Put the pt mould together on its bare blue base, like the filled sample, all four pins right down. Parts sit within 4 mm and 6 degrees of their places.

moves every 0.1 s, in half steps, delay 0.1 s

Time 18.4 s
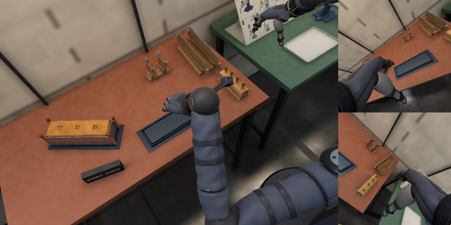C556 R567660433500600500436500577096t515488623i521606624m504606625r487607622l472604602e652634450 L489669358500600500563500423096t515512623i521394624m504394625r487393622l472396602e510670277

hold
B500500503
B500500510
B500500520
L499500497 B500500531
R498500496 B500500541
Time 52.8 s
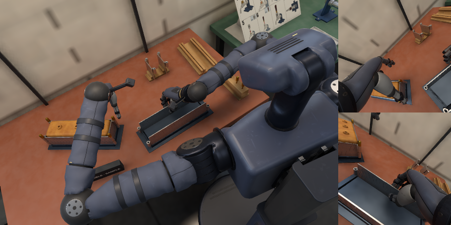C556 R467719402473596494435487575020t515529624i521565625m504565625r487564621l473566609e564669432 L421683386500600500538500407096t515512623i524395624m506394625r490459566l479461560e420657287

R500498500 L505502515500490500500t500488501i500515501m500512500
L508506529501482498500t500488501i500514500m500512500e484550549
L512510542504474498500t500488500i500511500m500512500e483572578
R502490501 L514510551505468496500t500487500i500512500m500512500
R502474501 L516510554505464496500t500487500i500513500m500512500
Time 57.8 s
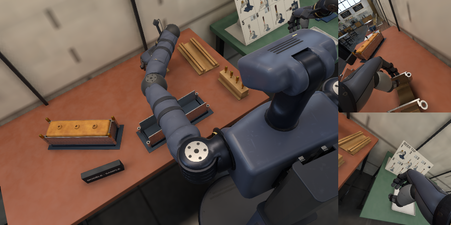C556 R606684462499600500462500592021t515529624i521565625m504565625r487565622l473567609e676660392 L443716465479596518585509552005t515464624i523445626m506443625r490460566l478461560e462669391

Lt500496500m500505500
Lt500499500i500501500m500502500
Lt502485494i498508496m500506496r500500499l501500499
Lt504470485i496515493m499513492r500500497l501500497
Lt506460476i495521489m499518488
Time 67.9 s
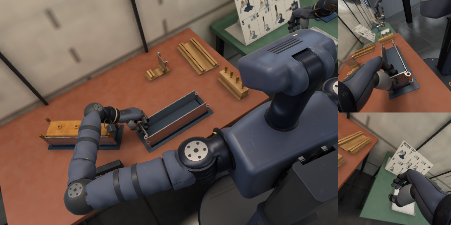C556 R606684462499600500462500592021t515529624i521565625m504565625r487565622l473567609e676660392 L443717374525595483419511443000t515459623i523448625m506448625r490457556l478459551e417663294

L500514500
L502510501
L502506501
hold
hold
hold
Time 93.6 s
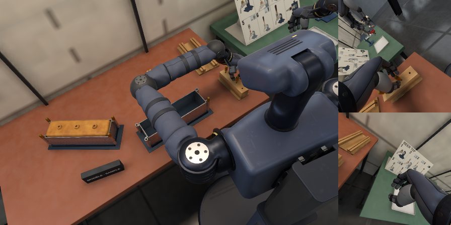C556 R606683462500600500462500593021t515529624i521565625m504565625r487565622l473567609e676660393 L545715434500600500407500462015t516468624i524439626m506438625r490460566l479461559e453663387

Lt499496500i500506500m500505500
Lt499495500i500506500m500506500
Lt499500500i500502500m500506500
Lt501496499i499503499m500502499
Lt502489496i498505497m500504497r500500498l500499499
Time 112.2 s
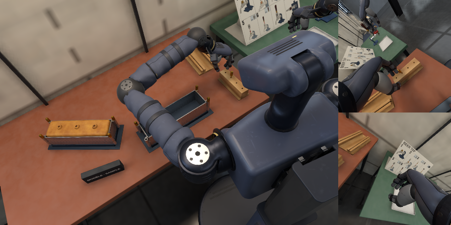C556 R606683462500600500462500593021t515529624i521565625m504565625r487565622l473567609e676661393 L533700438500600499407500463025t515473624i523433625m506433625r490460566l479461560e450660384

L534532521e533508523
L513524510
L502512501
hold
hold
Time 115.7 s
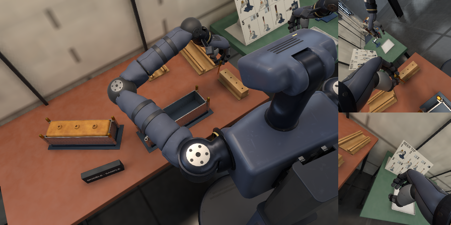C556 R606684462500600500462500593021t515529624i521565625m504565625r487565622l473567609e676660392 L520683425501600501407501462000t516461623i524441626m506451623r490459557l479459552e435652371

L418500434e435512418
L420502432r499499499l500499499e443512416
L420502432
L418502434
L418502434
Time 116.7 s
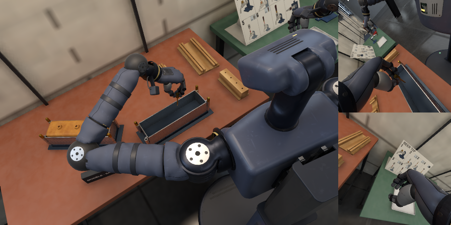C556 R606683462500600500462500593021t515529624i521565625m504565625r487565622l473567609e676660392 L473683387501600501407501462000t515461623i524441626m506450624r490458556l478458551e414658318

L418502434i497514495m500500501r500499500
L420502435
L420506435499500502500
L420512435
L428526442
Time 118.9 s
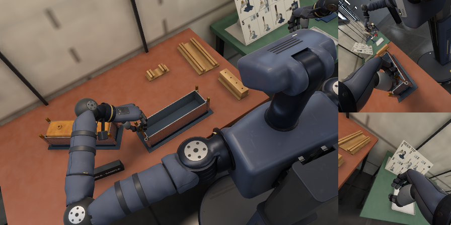C556 R606683462500600500462500593021t515529624i521565625m504565625r487565622l473567609e676660392 L444695364512599500408511462000t514461624i525442625m506450624r490457556l478458551e422659281

Lt502492497i497510496
hold
hold
L503508499500500504500
L503518499500500507500
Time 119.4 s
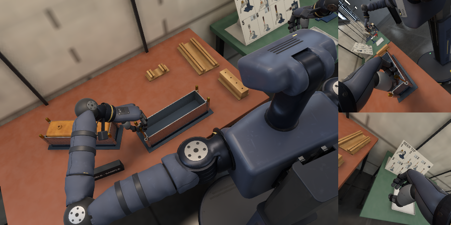C556 R606683462500600500462500593021t515529624i521565625m504565625r487565622l473567609e676660392 L444695364510599500408509462001t514461623i524442625m506450624r490457556l478458551e422659281

L504526500
L503530502501500503500
L503532502
L502532501
L500534500
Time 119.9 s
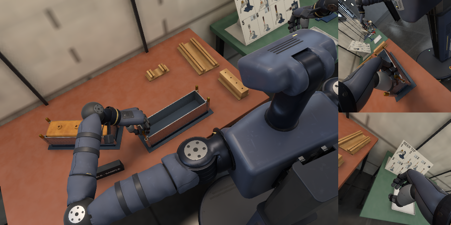C556 R606683462500600500462500593021t515529624i521565625m504565625r487565622l473567609e676660392 L445705364508600500408507463001t514461623i524442625m506450624r490457556l478458551e422659281

L500536500
L500534500t503492497
L500528500
L500514500
hold
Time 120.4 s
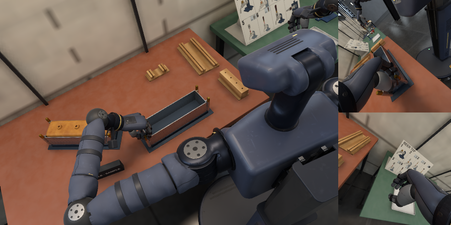C556 R606683462500600500462500593021t515529624i521565625m504565625r487565622l473567609e676660392 L445711364508600500408507463001t515462623i524442625m506450624r490457556l478458551e422659281

Lt503490497i497511496m501497501
Lt503491497
hold
Li498511496
hold
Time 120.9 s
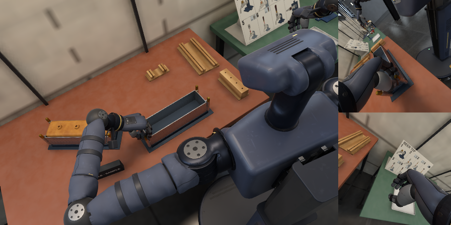C556 R606683462500600500462500593021t515529624i521565625m504565625r487565622l473567609e676660392 L445711364508600500408507463001t515462623i524441625m506450624r490457556l478458551e422659281

hold
Lt501496499i498505498m500499501
Lt500501500i499500500m500501500
Lt500502500i499498500m500498500
Lt500503500i500497500m500496500
Lt500503500i500497500m500494501
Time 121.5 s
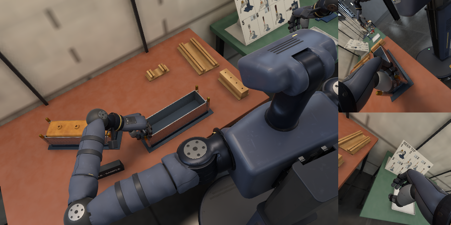C556 R606683462500600500462500593021t515529624i521565625m504565625r487565622l473567609e676660392 L445711364508600500408507463005t515464624i524439626m506449624r490457556l478458551e422659281

Lt500508500i500493500m500485501r500501502l500501501
Lt500508501i500495500m500485501r500503503l501502505
Lm500490501r500502506l500502503
Lr500501504l501502506
Lr500500503
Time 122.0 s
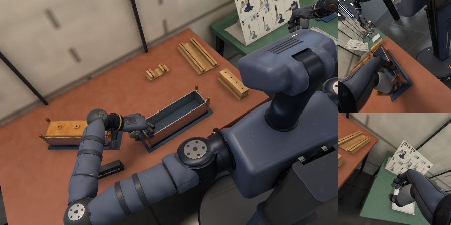C556 R606683462500600500462500593021t515529624i521565625m504565625r487565622l473567609e676660392 L445711364508600500408507463025t515473625i524433625m506433625r490460561l478460555e422659281

Lr500500502l501501504
Lr500500502
L500490500r500500502
L500472500r500500502l500500501
L496448500r500500502
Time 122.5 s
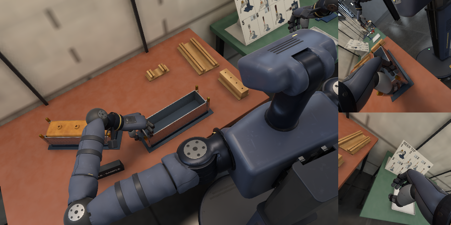C556 R606683462500600500462500593021t515529624i521565625m504565625r487565622l473567609e676660392 L445709364508600500408507463025t515473625i524433625m506433625r490460564l479461559e422659281

L489424498
L470416496r500500501
L442422491
L419442486
L404468484
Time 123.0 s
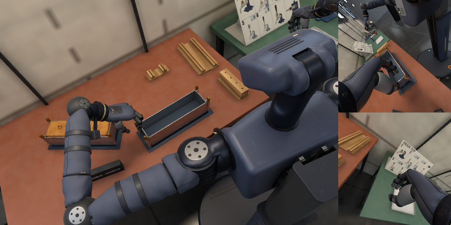C556 R606684462500600500462500593021t515529624i521565625m504565625r487565622l473567609e676660392 L433689362508600500408507462025t515473625i524433625m506433625r490460566l478461560e421659282

L398486482
L400496484
L417500487
L441504490
L465504493
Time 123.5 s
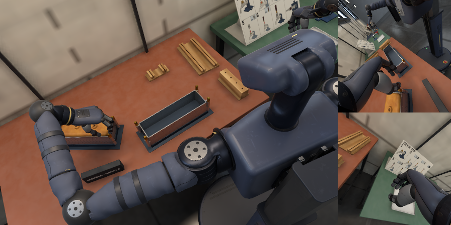C556 R606683462500600500462500593021t515529624i521565625m504565625r487565622l473567609e676660392 L410687358508600500408508462025t515473625i524433625m506433625r490460566l478461560e419660287

hold
L497500501
hold
hold
hold
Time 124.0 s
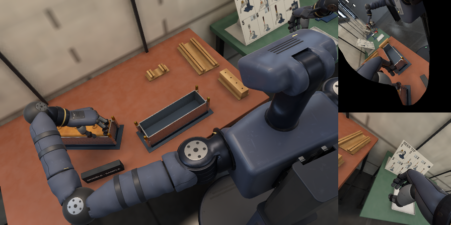C556 R606684462500600500462500593021t515529624i521565625m504565625r487565622l473567609e676660392 L408687358508600500408507463025t515473625i524433625m506433625r490460566l478461560e419660288

hold
hold
hold
hold
hold
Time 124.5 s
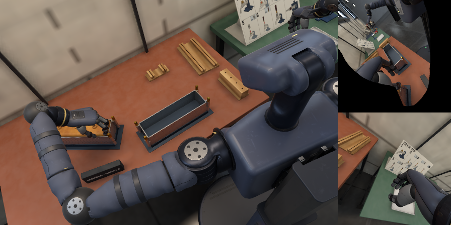C556 R606683462500600500462500593021t515529624i521565625m504565625r487565622l473567609e676660392 L408687358508600500408507463025t515473625i524433625m506433625r490460566l478461560e419660288

done
